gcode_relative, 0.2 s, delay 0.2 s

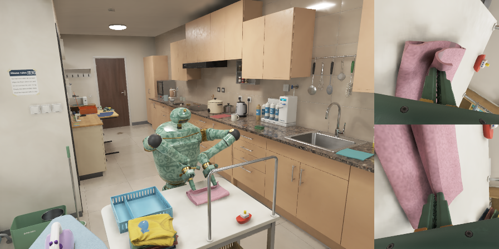R 523 -92 46, 73 -2 -68, 68 -1 73, 3. L 530 69 46, 73 -2 -68, 68 -1 73, 4. Base. Camera 1814 -765 824, -87 43 -22, 45 89 -3

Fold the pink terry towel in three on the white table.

T1 G91 G1 X-0.9 Y0.9 Z-2.0 A0.0 B0.0 C0.0 S5.6
T2 G91 G1 X-1.9 Y2.0 Z-1.1 A0.0 B0.0 C0.0 S6.3
